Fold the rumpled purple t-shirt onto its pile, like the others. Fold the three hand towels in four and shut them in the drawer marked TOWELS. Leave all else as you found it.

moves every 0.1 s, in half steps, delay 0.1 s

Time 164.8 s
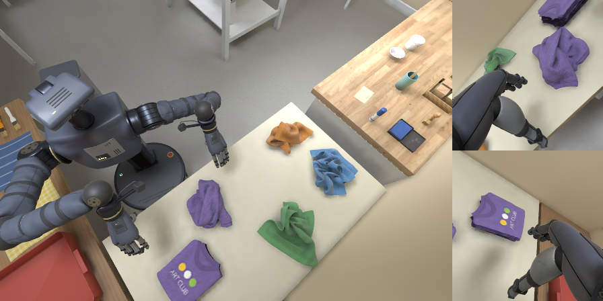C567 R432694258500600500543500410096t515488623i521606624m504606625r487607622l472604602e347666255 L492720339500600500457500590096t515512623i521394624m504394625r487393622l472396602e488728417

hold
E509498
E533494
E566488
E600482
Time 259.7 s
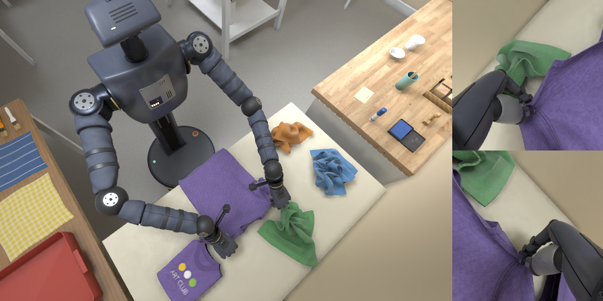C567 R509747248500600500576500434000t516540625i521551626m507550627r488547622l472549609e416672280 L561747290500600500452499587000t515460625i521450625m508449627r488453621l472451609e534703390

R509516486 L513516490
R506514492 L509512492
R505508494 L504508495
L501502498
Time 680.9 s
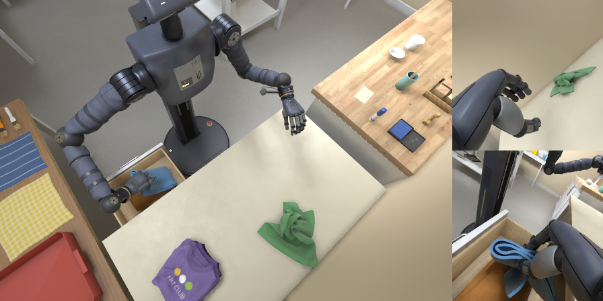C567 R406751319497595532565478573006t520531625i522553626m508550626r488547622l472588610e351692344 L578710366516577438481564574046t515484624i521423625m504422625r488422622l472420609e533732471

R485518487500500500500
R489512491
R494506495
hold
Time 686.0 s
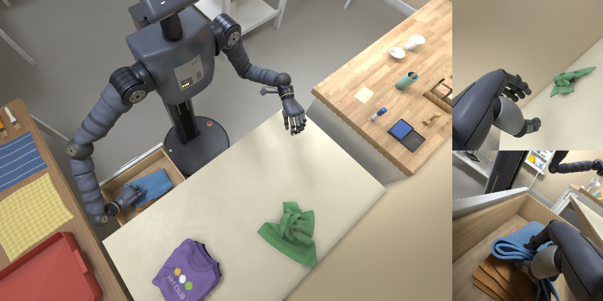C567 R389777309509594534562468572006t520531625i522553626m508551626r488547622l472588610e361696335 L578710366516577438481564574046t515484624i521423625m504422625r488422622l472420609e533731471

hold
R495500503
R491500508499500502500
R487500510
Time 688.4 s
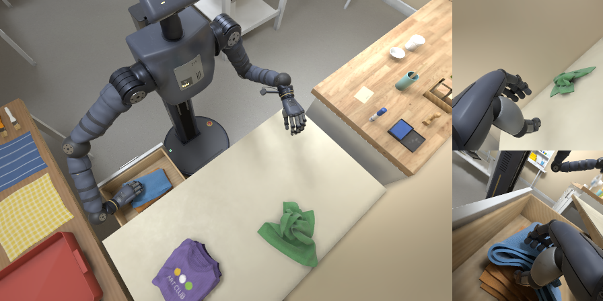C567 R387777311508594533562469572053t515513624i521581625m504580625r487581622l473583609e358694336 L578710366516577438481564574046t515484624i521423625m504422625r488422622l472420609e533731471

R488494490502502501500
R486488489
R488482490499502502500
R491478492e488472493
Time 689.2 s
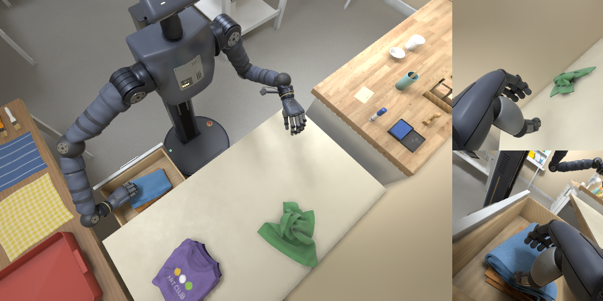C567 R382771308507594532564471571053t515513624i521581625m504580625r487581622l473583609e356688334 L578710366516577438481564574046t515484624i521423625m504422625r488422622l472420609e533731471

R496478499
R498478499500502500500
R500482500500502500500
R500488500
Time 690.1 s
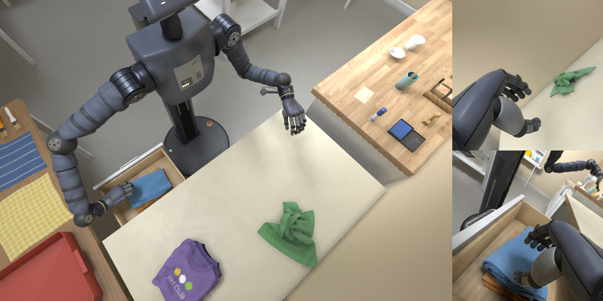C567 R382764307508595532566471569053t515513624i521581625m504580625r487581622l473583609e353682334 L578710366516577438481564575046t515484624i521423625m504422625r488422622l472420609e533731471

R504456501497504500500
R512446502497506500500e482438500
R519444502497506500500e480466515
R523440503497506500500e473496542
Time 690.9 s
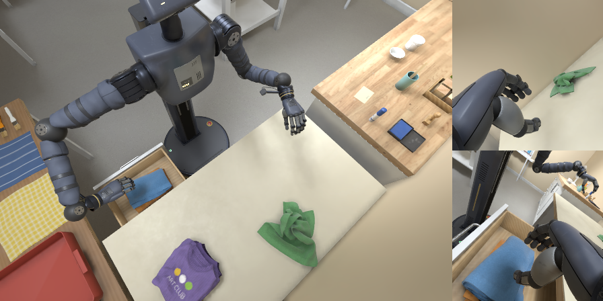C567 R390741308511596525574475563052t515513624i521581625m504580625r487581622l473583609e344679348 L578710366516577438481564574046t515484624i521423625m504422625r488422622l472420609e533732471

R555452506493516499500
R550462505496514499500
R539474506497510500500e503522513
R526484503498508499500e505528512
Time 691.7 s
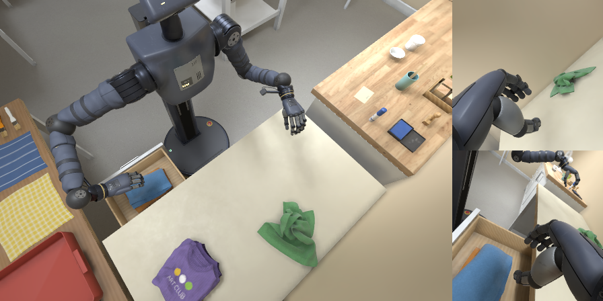C567 R404730309514597518582479553052t515513624i521581625m504580625r487581622l473583609e344685354 L578710366516577438481564574046t515484624i521423625m504422625r488422622l472420609e533732471

R518522528494498508500t500505500i500495500m500495500r500495500l500494500
R525534542493498512500t500505500r500495500l500494500
R527542549490498515500t500504500i500495500m500495500r500495500l500495500e503528531
R529546550489498517500t500504500i500496500m500496500r500496500e506532531
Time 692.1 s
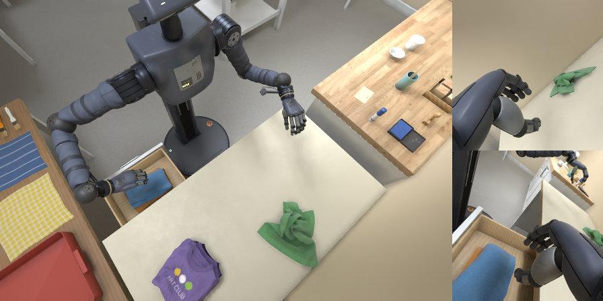C567 R407734315508599514582485555044t515517624i521576625m504576625r487577622l472577609e344686357 L578710366516577438481564575046t515484624i521423625m504422625r488422622l472420609e533732471

R529548547490498515500t500508499m500498500
R526552544490496515500t500502500m500499500
R523556545490496515500t500509498i500495499m500497499
R521558543490498515500t500498500i501500500m500499500
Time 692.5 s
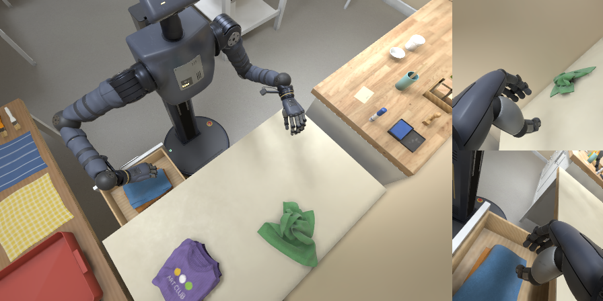C567 R413745325496600507582500557035t515523624i521573625m504573625r487573622l472575609e344691362 L578710366516577438481564575046t515484624i521423625m504422625r488422622l472420609e533732471

R519558539490498515500i500501500
R516560537491498514500i500502501m500501501
R515562533491500514500
R511560530493500512500
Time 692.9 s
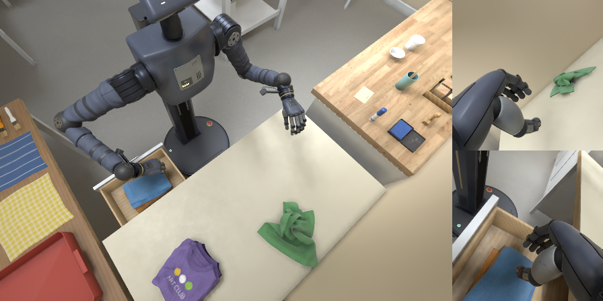C567 R416758333484599499580513558035t515522624i521572625m504572625r487573622l472575609e345692362 L578710366516577438481564575046t515484624i521423625m504422625r488422622l472420609e533732471

R508552525494498511500
R506542518495500509500
R504530511496500505500
R502516507
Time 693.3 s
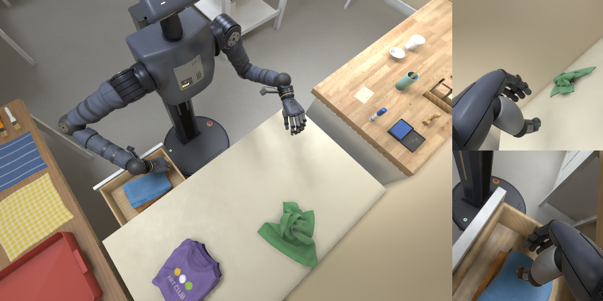C567 R418770338475597495579523557036t515521624i521572626m504572626r487573622l472575609e347696361 L578710366516577438481564575046t515484624i521423625m504422625r488422622l472420609e533732471

hold
R500500500500500500500
hold
R500500500
R500504500
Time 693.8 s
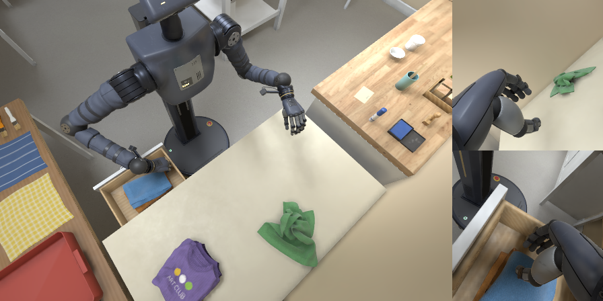C567 R418772339475597494578524557036t515521624i521572626m504572626r487573622l472575609e348697361 L578710366516577438481564574046t515484624i521423625m504422625r488422622l472420609e533732471

R499508502
R500512500
R498512499
R498510499
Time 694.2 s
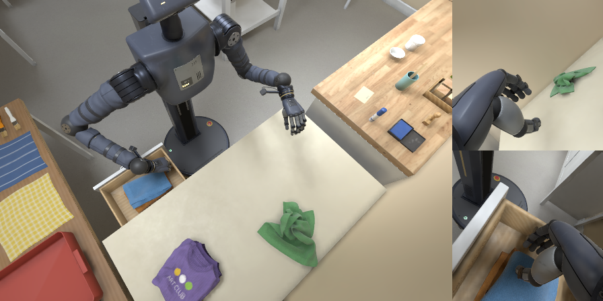C567 R418773339475597494578524557036t515521624i521572626m504572626r487573622l472575609e348697361 L578710366516577438481564574046t515484624i521423625m504422625r488422622l472420609e533732471

R498510499
R500512500
R500512500502500501500
R498512499
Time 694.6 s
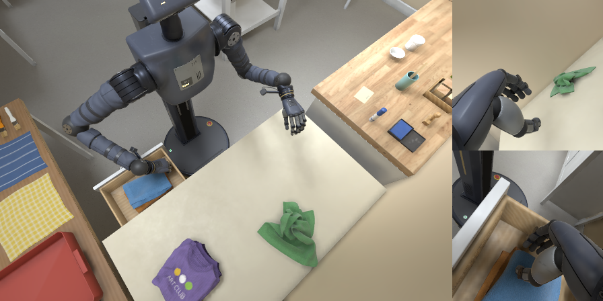C567 R418776339475597494578524557036t515521624i521572626m504572626r487573622l472575609e348698362 L578710366516577438481564574046t515484624i521423625m504422625r488422622l472420609e533732471

R498510499
R498510499
R500508500
R500504500
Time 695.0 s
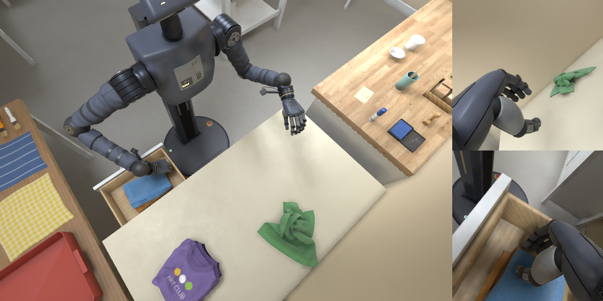C567 R418778339474596494578524557036t515521624i521572626m504572626r487573622l472575609e349699361 L578710366516577438481564574046t515484624i521423625m504422625r488422622l472420609e533732471

hold
hold
Ri500498500m500499500r500499500l500499500
Rt500504501i500494500m500495500r500494500l500495500
Rm500495500l500495500
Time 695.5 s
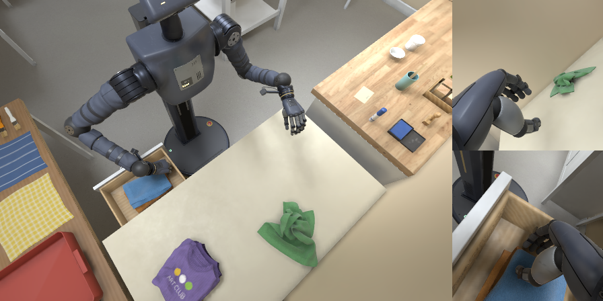C567 R418779339474596494578524557035t515521624i521571626m504571626r487572622l472574609e349700361 L578710366516577438481564574046t515484624i521423625m504422625r488422622l472420609e533732471

Rt500505500i500494500m500494500r500494500l500495500
Rt500506500i500494500m500494500r500494500l500495500
Rt500506500i500494500m500494500r500494500l500495500
Rt500506500i500494500m500494500r500494500l500495500
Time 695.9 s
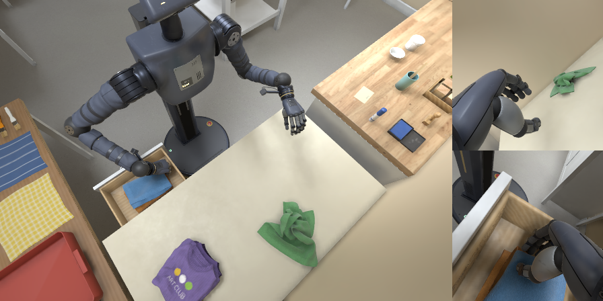C567 R418779339474596494578524557021t515527625i521563626m504564626r487564622l472567609e349700361 L578710366516577438481564574046t515484624i521423625m504422625r488422622l472420609e533732471

Rt500506500i500494500m500494500r500494500l500495500
Rt500507499i500493499m500494499r500494500l500495500
Rt500507499i500493499m500494499r500494500l500495500
Rt500507499i500493499m500494499r500494500l500495500
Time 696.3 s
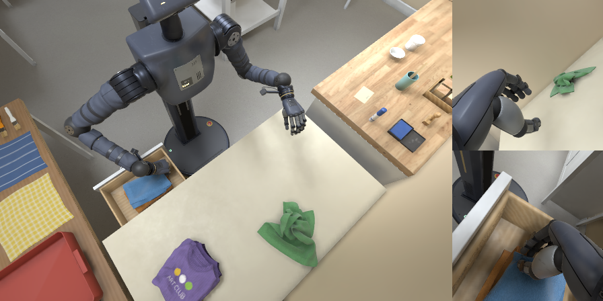C567 R418779339474596494578524557009t515532625i521556626m504557625r487556622l472561609e349700361 L578710366516577438481564574046t515484624i521423625m504422625r488422622l472420609e533732471

Rt500507500i500494500m500495500r500494500l501495500
Rt500505499i500494499m500495500r500494499l501495500
Rt500503499i500493498m500494500l500495500
Rt500507498i500495498m500498499l500494500
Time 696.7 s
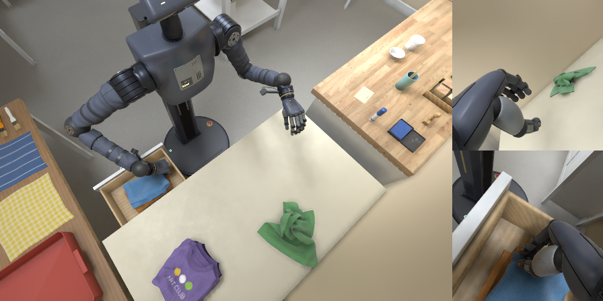C567 R418779339474596494578524557004t515533626i521551626m504552626r487549622l473554609e349700361 L578710366516577438481564574046t515484624i521423625m504422625r488422622l472420609e533732471

Rt501523493i499491497m501495497
Rt503537485i498485493m501492494
Rt505544479i497480490m501489494
Ri497478489
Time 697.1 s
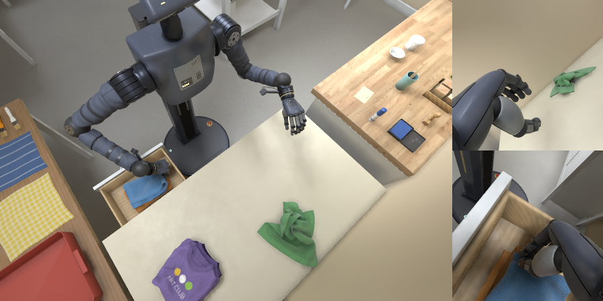C567 R418779339474596494578524557002t515534626i521551626m504552626r487548621l472549609e349700361 L578710366516577438481564574046t515484624i521423625m504422625r488422622l472420609e533732471

R499500502
hold
Rt504542479i497476489
hold
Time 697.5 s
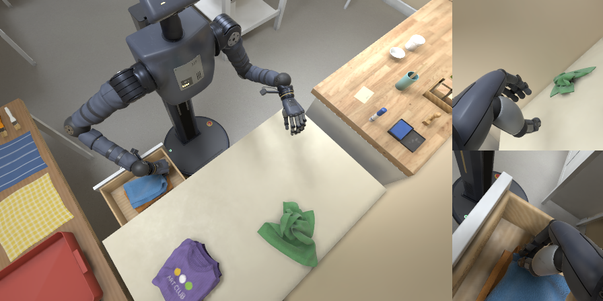C567 R417779339474596494578524557002t516535626i522552626m504552626r487548621l473549609e349700361 L578710366516577438481564574046t515484624i521423625m504422625r488422622l472420609e533732471

R498502499m501487493
hold
R500500500i498476488
Rm504488494
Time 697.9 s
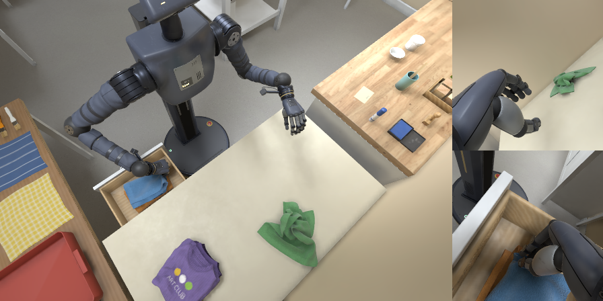C567 R417779339474596494578524557002t515535626i521552626m501552626r487548621l473549609e349700361 L578710366516577438481564574046t515484624i521423625m504422625r488422622l472420609e533732471

hold
hold
hold
hold
Rm500486493
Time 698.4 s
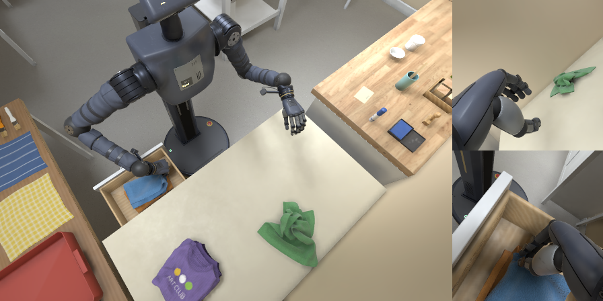C567 R417779339474596494578524557002t516536626i521552626m505553627r487548621l473549609e349700361 L578710366516577438481564574046t515484624i521423625m504422625r488422622l472420609e533732471

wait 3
Rt505542478
hold
R499498502
R498492506
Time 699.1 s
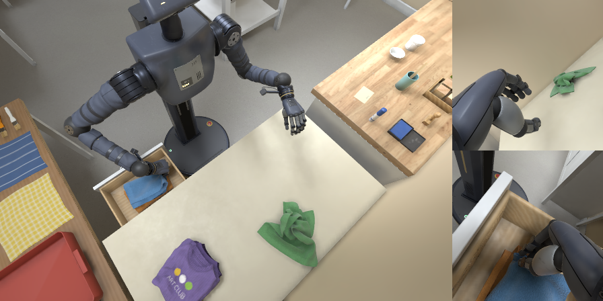C567 R417779339474596494578524557002t515536626i521552626m501552626r487548621l472549609e349700361 L578710366516577438481564574046t515484624i521423625m504422625r488422622l472420609e533732471

R497488510
R494484513
R493482515
R493482515
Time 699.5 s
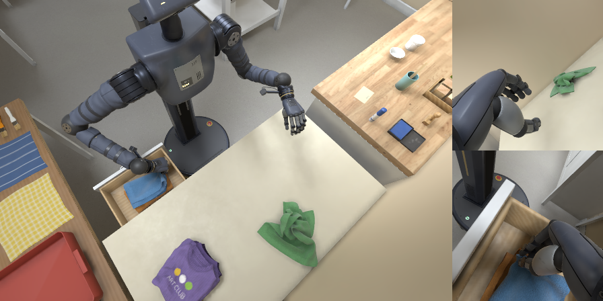C567 R416776341474596494578524557002t515536626i521552626m501552626r487548621l472549609e348697362 L578710366516577438481564574046t515484624i521423625m504422625r488422622l472420609e533732471

R492484516503500500500
R489484517507500498500
R490484515507500498500
R489486517506500499500
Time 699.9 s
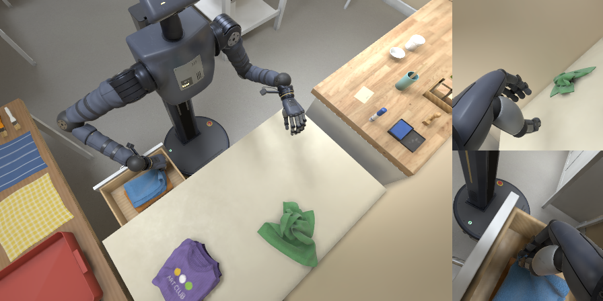C567 R414772344475597497578522558002t515536626i521552626m501552626r487548621l472549609e345694364 L578710366516577438481564574046t515484624i521423625m504422625r488422622l472420609e533732471

R489488517506500499500
R490490515504500498500
R491492514504500498500
R492494509504500498500
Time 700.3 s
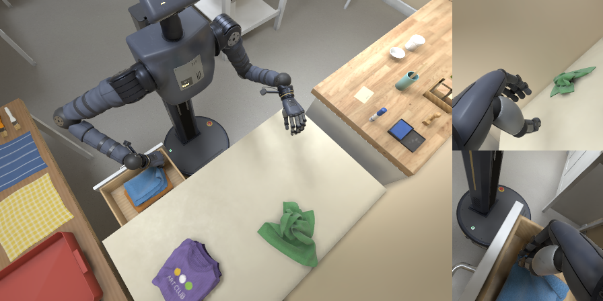C567 R412770348476597501579519559002t515536626i521552626m501552626r487548621l472549609e343691366 L578710366516577438481564574046t515484624i521423625m504422625r488422622l472420609e533732471

R495496506
hold
hold
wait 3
R500508497
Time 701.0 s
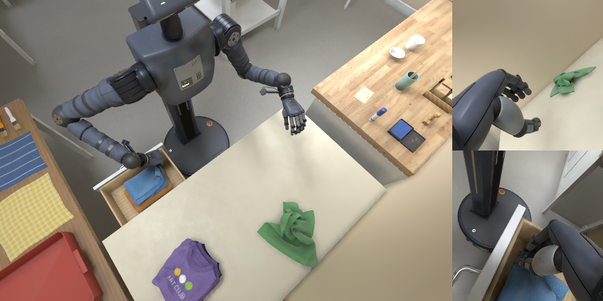C567 R411769349477597502579518559002t515536626i521552626m501552626r487548621l472549609e343689368 L578710366516577438481564574046t515484624i521423625m504422625r488422622l472420609e533732471

R501518496501498498500
R499528494501498496500
R501532493501500496500
R501526496501500496500
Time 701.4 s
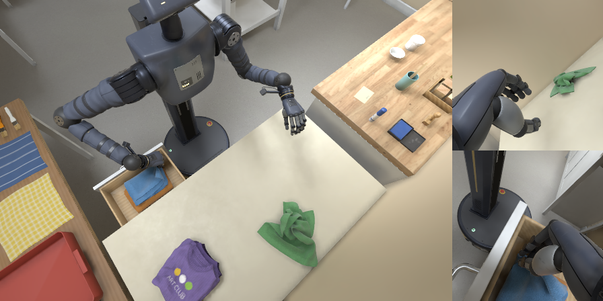C567 R411774348479598502579516560002t515536626i521553626m501552626r487548621l473549609e344692367 L578710366516577438481564575046t515484624i521423625m504422625r488422622l472420609e533732471

R500518497
hold
R501502498
hold
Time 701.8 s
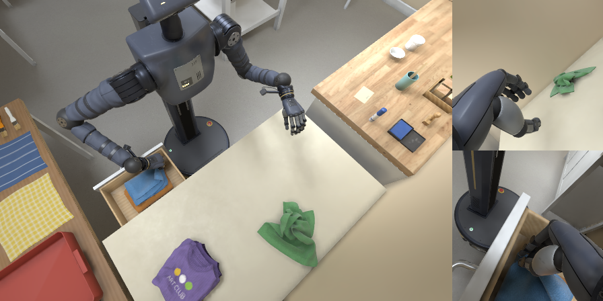C567 R411777347480598503579514560002t515536626i521553626m501552626r487548621l473549609e344693367 L578710366516577438481564574046t515484624i521423625m504422625r488422622l472420609e533732471

hold
hold
Rt505541480i497476489m504488494
Rt503526489i499489495m503496496r500507501l498507501
Rt500501497i500507499m502510499r500517501l498516501
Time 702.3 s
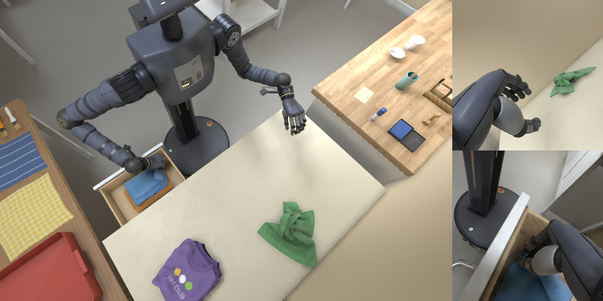C567 R412777347480598503579514560002t516536626i522552626m503553627r487548621l472549609e345693367 L578710366516577438481564574046t515484624i521423625m504422625r488422622l472420609e533732471

Rt499487499i499518500m500516499r500518501l500522500
Rt499484499i499518500m501513499r501512500l501516499
Rt499485500i499514499m500511499r501509499
Rt500495500i500504499m500505500r500506499l501504500
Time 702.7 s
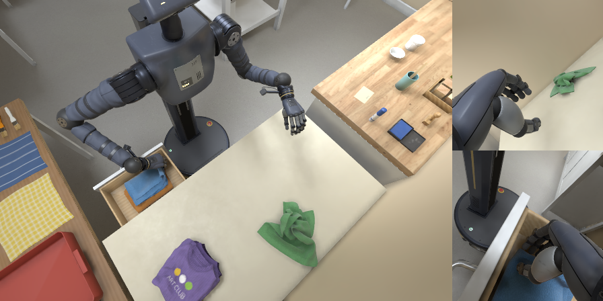C567 R411777347480598503579514560030t515524624i521570626m504568625r487567622l472571609e344693367 L578710366516577438481564574046t515484624i521423625m504422625r488422622l472420609e533732471

Rl501502500
hold
Rt500501500
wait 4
R500498500
R502492501
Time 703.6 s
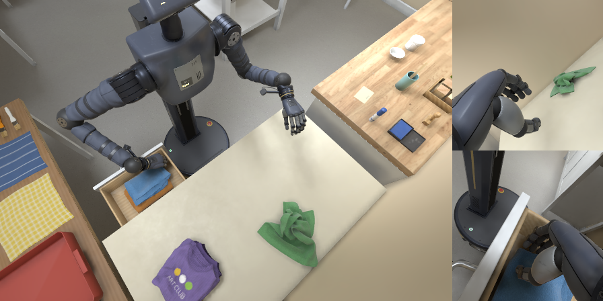C567 R411777347480598503579514560035t515522624i521572625m504572625r487572621l473574609e345693367 L578710366516577438481564574046t515484624i521423625m504422625r488422622l472420609e533732471

R503486503501500498500
R503480503
R503478500
R503482500
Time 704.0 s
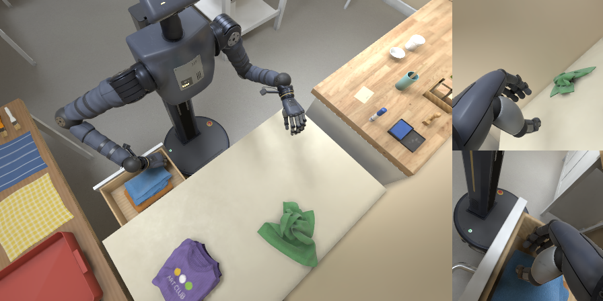C567 R412774348481598503579513560034t515522624i521572625m504572625r487572621l473574609e344692367 L578710366516577438481564574046t515484624i521423625m504422625r488422622l472420609e533732471

R503488500
hold
hold
hold
